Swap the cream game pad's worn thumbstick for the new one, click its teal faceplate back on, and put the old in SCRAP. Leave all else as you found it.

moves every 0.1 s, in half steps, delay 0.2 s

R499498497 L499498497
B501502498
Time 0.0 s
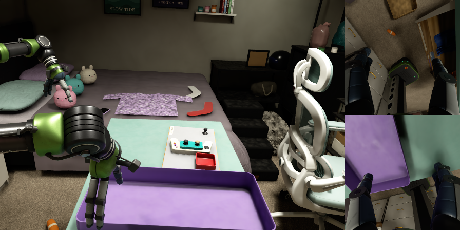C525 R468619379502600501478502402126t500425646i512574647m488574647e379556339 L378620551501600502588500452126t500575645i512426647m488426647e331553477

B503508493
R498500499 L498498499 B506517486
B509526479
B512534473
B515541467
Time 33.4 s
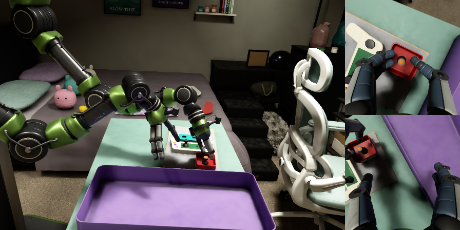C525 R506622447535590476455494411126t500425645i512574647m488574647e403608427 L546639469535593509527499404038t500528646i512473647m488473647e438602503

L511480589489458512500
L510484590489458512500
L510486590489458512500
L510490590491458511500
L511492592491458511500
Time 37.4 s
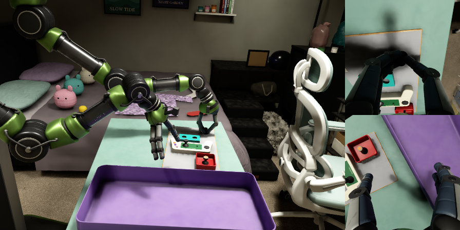C525 R506622448535590476455493411126t500425645i512574647m488574647e403608427 L553647531500600500596500472004t500511646i512490647m488490647e450591527

R515506575494486501500 L496464492500514500500
R520518600492480502500 L489460483502524501500
R522530611490478501500 L486462471502534501500t500484492
R521546613489476502500 L483468460503540502500
R519556601491478503500 L480472453503544502500
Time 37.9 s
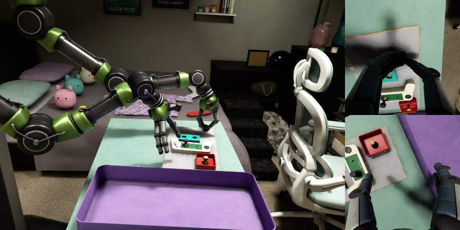C525 R509624461536590475463490408126t500425645i512574647m488574647e405605431 L553642529500600501593501463002t500510645i512490646m488491646e450591527

R517560583493478503500 L479476448503544502500
R510550557494484501500 L478480447503544502500
L478484447503544502500
R499510512 L478486447502544504500
L476486446502544504500
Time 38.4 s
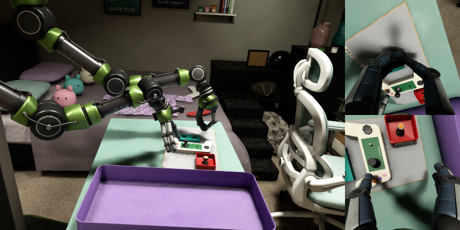C525 R513635479538589475477483404126t500425645i512574647m488574647e410598441 L549637519499600504577503436002t500510645i512490646m488491646e450591524

L478486447502544504500
L478490447502544501500
L478492447502544501500
L475494447503544502500
L476494446503544502500
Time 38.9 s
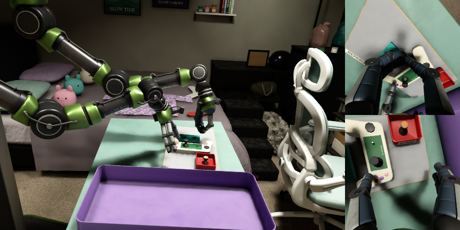C525 R513636480538589475478483404126t500425645i512574647m488574647e410597442 L545635508499600506552506415002t500510645i512490646m488491646e450591520

L476494446503544502500
L476496446502544504500
L476496446502544504500
L478498450502542504500
L480498453502538501500
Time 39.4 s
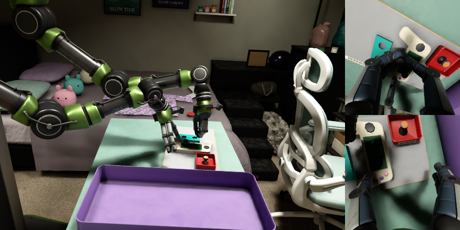C525 R513636480538589475478483404126t500425645i512574647m488574647e410597442 L540634497499600509521509403002t500510645i512490646m488491646e451590515

L484500466502528501500
hold
L494498491
hold
hold
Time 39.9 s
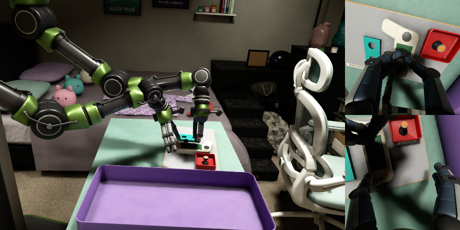C525 R513636480538589475478483404126t500425645i512574647m488574647e410597442 L537635489500599510500510401002t500510645i512490646m488491646e452589511

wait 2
L498508499502500501500
L498516499
L498522499503500502500
L497520501503500502500
L497514501
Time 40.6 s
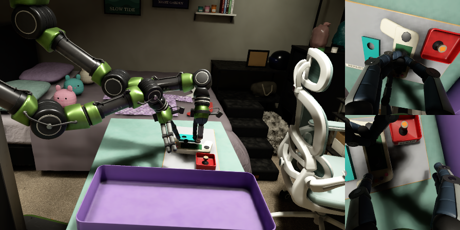C525 R513636480538589475478483404126t500425645i512574647m488574647e410597442 L537637489499599511499511401002t500510645i512490646m488491646e452588511

L496510499
R497504498 L497508498
R496512499 L497508498
R496516499 L498510499
R496516499 L498512499
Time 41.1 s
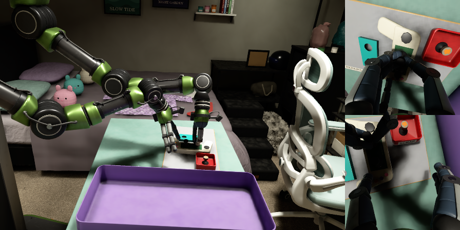C525 R513637480538589475478483404126t500425645i512574647m488574647e410597442 L537640489498599512499512401002t500510645i512490646m488491646e452588510

R497514498 L497516501
R498512499 L496522499
R501512498497500501500 L496526499
R501512498494498501500 L496530499
R501512498493498503500 Lt500488495i500509496m500509496
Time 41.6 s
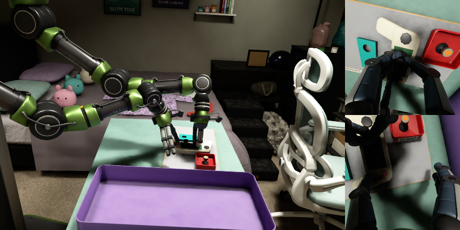C525 R513640480538589475478483404126t500425645i512574647m488574647e409598441 L538641489499599512499512401002t500510645i512490646m488491646e452587510

R501516498492500502500 Lt500493497i500506498m500506498
L497522501t500496499i500504499m500504499
hold
hold
hold
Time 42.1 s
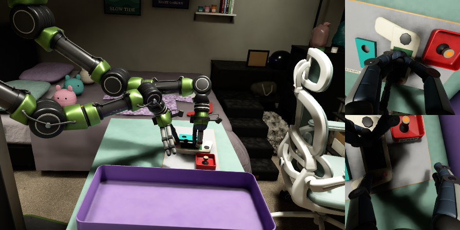C525 R513640480539588474479481404126t500425645i512574647m488574647e410597442 L538642489499599512499512401002t500509644i512490646m488490646e453587510

R499516497492502504500 L497518501
L497512501
L497508501
L497504501
L497500501
L497496501
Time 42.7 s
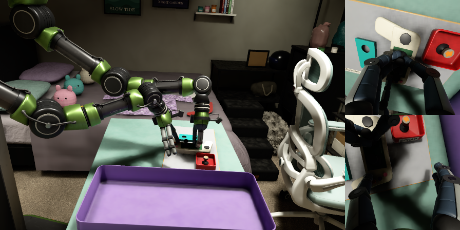C525 R513640480539589474479482404126t500425645i512574647m488574647e410597442 L538642489499599512499512401002t500509645i512489646m488490646e453586510

L498494499t500494498i500505499m500505498
Lt500493497i500506498m500506497
Lt500492497i500507498m500507497
Lt500491496i500507497
Li500508497m500508497
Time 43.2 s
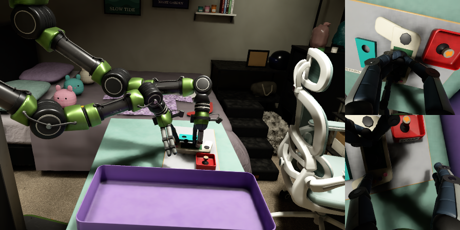C525 R513640480539589475479482404126t500425645i512574647m488574647e410597442 L538642489499599512499512401002t500510645i512490647m488490647e453587510

Lt500490495
L498496499t500492496i500507497m500507497
Lt500500498i500500498m500499498
L498498499t500509500i500492500m500491500
Lt500512500i500489500m500489500
L498490499t500513501i500489501m500489501
L497484501t500507500i500492500
L497474501t500502500i500497500m500497500
L500468500i500501500
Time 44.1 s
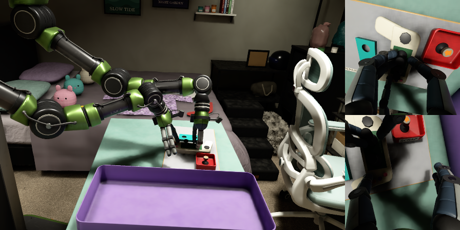C525 R513640480539589475479482404126t500425645i512574647m488574647e410597442 L537641489499599512499512401024t500522645i512480647m488480647e453587510

L500470500i500501500m500501500
Li500501500
hold
hold
hold
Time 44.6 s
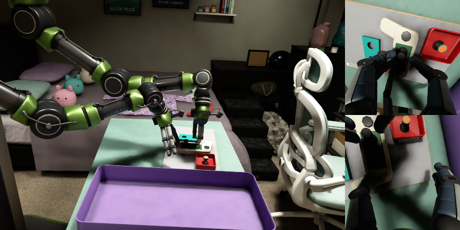C525 R513640480539589475479482404126t500425645i512574647m488574647e410597442 L537636489499599512499512401026t500522645i512479646m488479647e453587510

hold
hold
L500500500
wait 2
L501484503t500509501i500491500m500491500
Rt500500501 L498468511497502501500t500517501i500483500m500483500
L492462541496504499500
L484472575493508500500
L477498603490510501500
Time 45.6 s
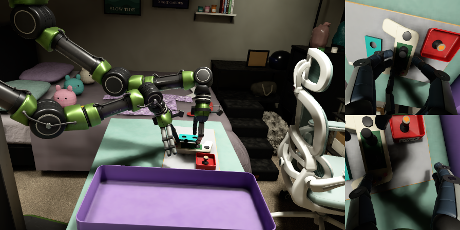C525 R513640480539589475479482404126t500425646i512574647m488574647e410597442 L537633490499599511499511401046t500532646i512469647m488469647e453586510

L478522613488510499500
L480550602490510501500
Rt500500499 L482566584491510499500
L488568554493508500500
L494558527
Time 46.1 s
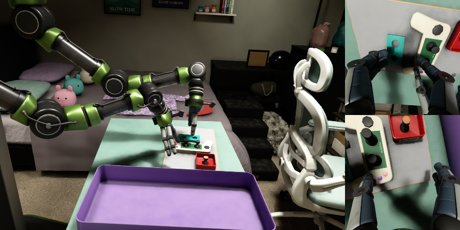C525 R513640480539589475479482404126t500425647i512574647m488574647e410597442 L533635511500600504492504400059t500539646i512462646m488463647e450591521

Rt500500499 L497536508
L497518501
hold
hold
hold
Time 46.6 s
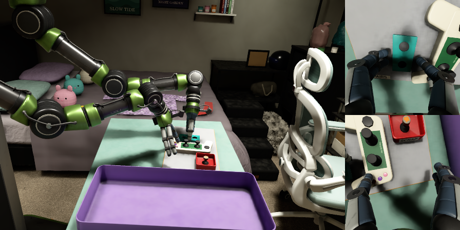C525 R513640480539589475479482404126t500425645i512574647m488574647e410597442 L532645516500600502489502401059t500539646i512462646m488463647e448593525

hold
hold
hold
Rt500500501 L501498498
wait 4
L497506501t500491500i500508500m500508500
L496512499t500488500i500512500m500512500
L496516499t500488500i500512500m500512500
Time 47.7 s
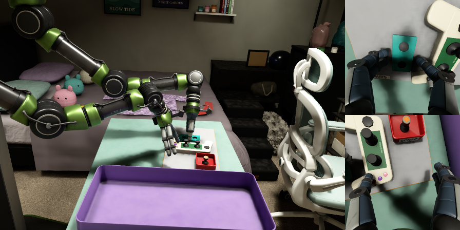C525 R513640480539589475479482404126t500425646i512574647m488574647e410597442 L532645515500600502489502401059t500539646i512462646m488463647e448593525

L498512499t500487500i500512500m500512500
L498508499t500494500i500510500m500506500
Lt500493499i500505500m500506499
L498510499500500500500t500493499i500501500m500507500
L498510499t500497499i500502499m500502499
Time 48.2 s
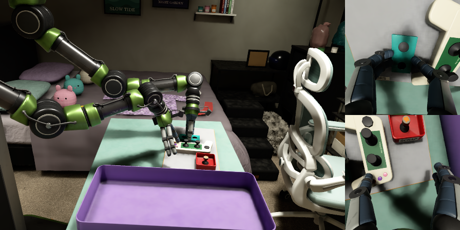C525 R513640480539589474479482404126t500425646i512574647m488574647e410597442 L532646515500600502489502401035t500527647i512474647m488474647e448593525

Lt500481493i500516495m500516495
Lt500466482i500529488m500529488
Lt500456471i500539482m500538482
Li500539481m500539481
Lt500456471
hold
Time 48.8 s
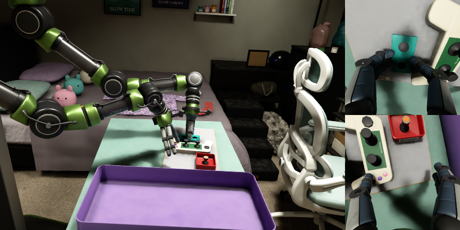C525 R513640480539589474479482404126t500425646i512574647m488574647e410597442 L532646515501600502489502401032t500523645i512475647m488474647e448594525

L498500499
L498482499
L498456489
L499426468
L498418438500502500500
L498430405
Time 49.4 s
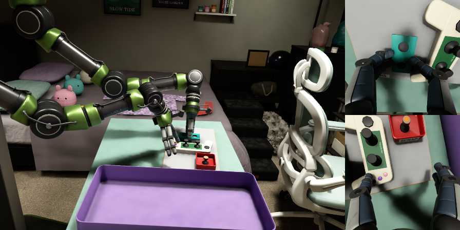C525 R513640480539589475479482404126t500425646i512574647m488574647e410597442 L532642514500600502489502401031t500523645i512474647m488474647e448594525

L496456390
L498484391
L498502417
L499506451
hold
